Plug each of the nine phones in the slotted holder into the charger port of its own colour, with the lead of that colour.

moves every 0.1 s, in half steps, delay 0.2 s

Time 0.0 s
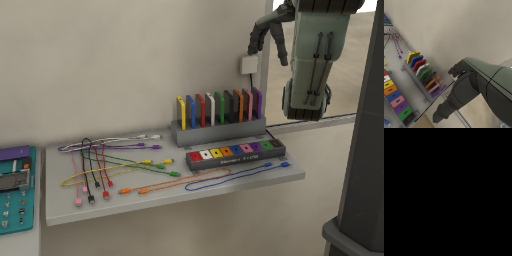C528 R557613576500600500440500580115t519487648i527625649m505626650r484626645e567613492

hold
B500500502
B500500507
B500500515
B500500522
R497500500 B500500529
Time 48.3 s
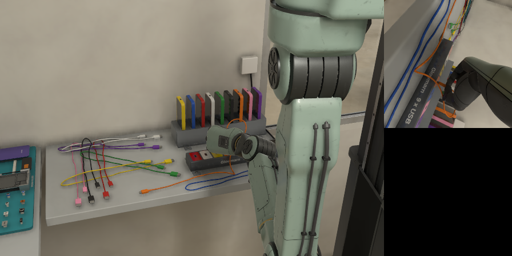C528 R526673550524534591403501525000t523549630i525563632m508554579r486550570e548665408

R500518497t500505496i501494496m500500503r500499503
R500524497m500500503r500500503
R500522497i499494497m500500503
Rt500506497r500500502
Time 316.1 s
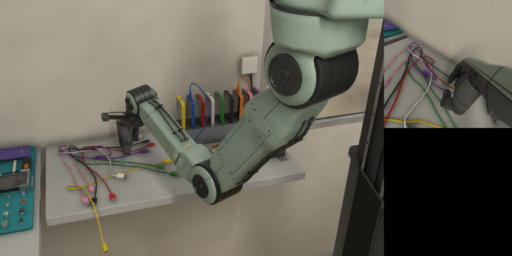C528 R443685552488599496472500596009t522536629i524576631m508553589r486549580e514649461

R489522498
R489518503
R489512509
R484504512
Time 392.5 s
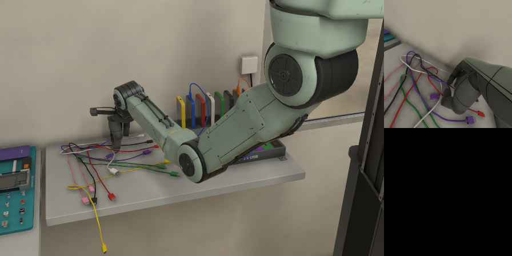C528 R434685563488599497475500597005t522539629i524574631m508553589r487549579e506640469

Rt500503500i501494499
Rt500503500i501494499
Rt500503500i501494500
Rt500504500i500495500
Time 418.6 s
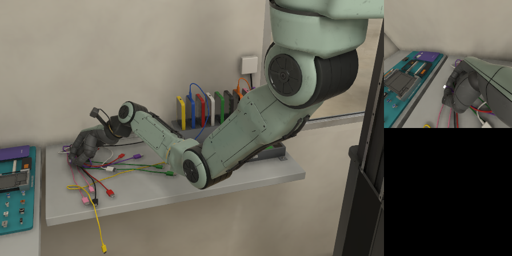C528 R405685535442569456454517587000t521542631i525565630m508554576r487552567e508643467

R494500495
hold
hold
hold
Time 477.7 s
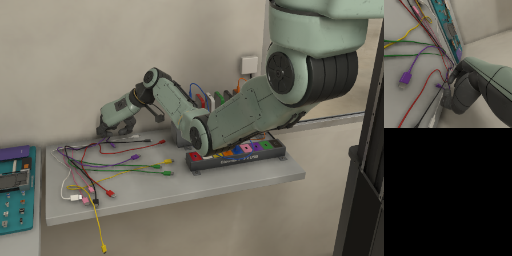C528 R435679570481587545406496467007t523537628i524575630m508553589r487548580e512631484

R536494508485550514500t499498502i499504502r500500501
R535496509485554516500
R535498509485558516500
R537498509484558515500
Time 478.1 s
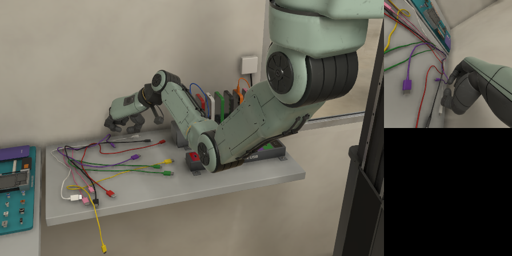C528 R442677572488590541401486502004t522539628i524573630m508553590r487549580e517639478

R537500509484558515500
R537500509484558515500
R536498511484558515500
R536498511484560515500
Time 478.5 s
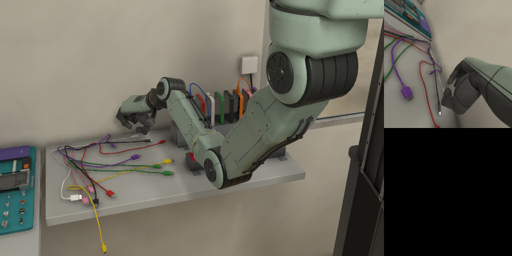C528 R451677574493594533415477547005t522539629i524574630m508553590r487548580e521646470

R536500508484560515500
R536500508482558514500
R536500508482558514500
R533502508484556512500
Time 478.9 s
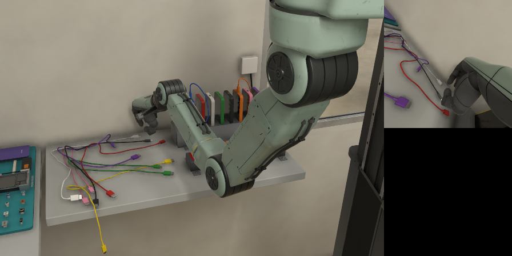C528 R459677575494597523448477582005t522539629i524574630m508553590r487548580e522648466

R532506507484552512500
R527510505488544511500
R523514504491536508500
R514516502493524505500
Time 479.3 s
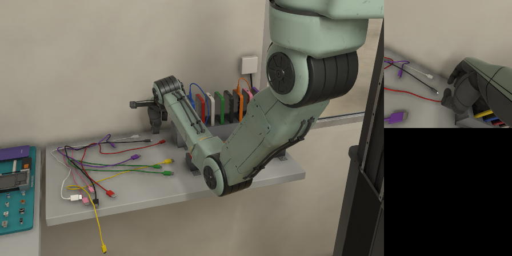C528 R467677577490598514488485598005t522539629i524574630m508553590r487548580e520648467

R509516502495516503500
R504514501
R501510501500502500500
R500506500500502500500
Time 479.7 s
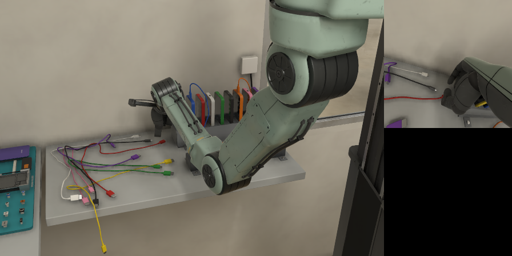C528 R470681577488599511505489599005t522539629i524574630m508553590r487548580e520647467

hold
hold
R493502499
R483508498500498500500
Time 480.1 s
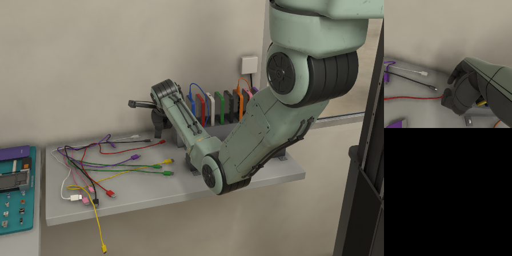C528 R470682577488599511506490599005t522539629i524574630m508553590r487548580e520647467

R469514499500496500500
R459520498500496500500
R454524497500496500500
R454526497500496500500
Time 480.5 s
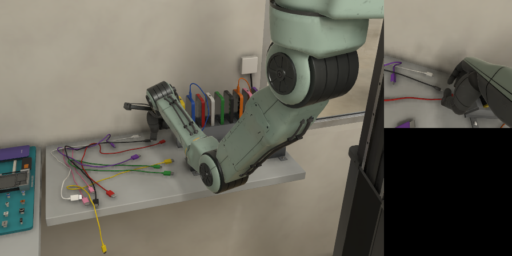C528 R465684577488599511504490599005t522539629i524574630m508553590r487548580e518646468

R467524498
R481522497500498500500
R493518499
R499510501
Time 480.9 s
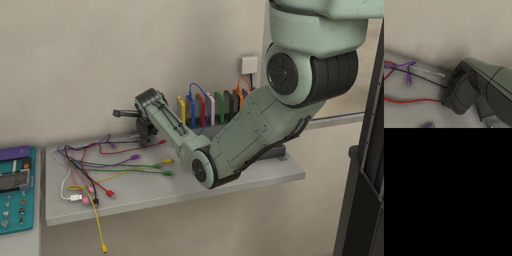C528 R456690577488599510502490599005t522539629i524574630m508553590r487548580e514644469

Rt501499500
Rt501499501
hold
hold
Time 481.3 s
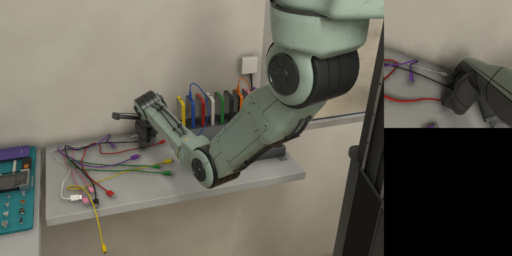C528 R455692577488599510502490599005t522539628i524574630m508553590r487548580e513643469

R501506499t500501501i500499501
Rt500504501i500496501
hold
Ri501494500
Rt500503500i501494499
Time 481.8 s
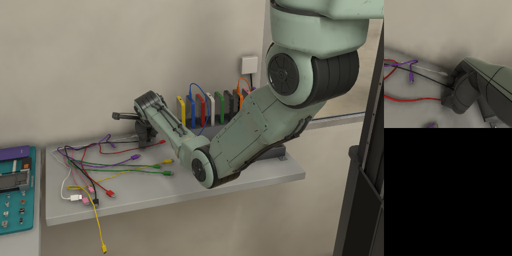C528 R455692577488599510502490599002t522541628i524572631m508553590r487548580e513644469

Ri501494499
Rt500503500i500495499
Rt500503501i500495500
Rt500503501
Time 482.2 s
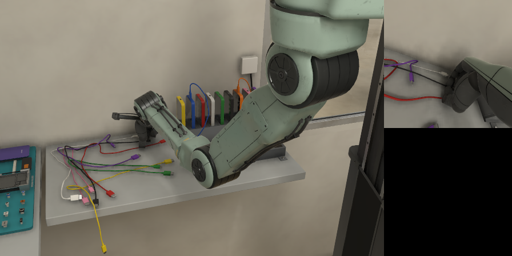C528 R455692577488599510502490599000t522544628i525566631m508553590r487548580e513644469

Rt500503500i501495499
Rt500504500
Rt500505500
Rt501511494i502489493m500500498r500500499
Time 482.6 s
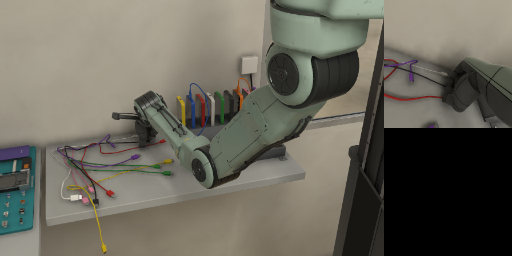C528 R455692577488599510502490599000t522546629i525563631m508553590r487548580e513644469

Rt503521486i504479484m500499496r500500496
Rt505529478i506472475
Rt505528480m500500496r500500496
R501502501i506473477m500500496r500500497
